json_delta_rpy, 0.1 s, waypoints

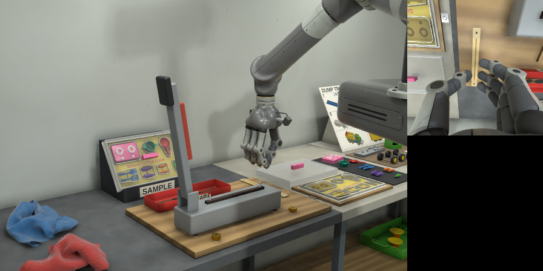R 694 83 118, 0 0 -100, -35 94 0, 12, tips 0 -19 176, 30 17 178, 0 16 178, -30 17 178. Camera -691 689 543, 93 -27 -23, -28 -96 1

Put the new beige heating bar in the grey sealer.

{"arm": {"position": {"x": -0.8, "y": 0.5, "z": -7.6}, "rotation": {"roll": -0.1, "pitch": 0.0, "yaw": 0.2}, "grip": 0.15, "thumb": {"thumb_x": 0.0, "thumb_y": -6.0, "thumb_z": 0.0}, "index": {"index_x": 0.0, "index_y": 6.0, "index_z": 0.0}, "middle": {"middle_x": 0.0, "middle_y": 7.0, "middle_z": 0.0}, "ring": {"ring_x": 0.0, "ring_y": 6.0, "ring_z": 0.0}}}
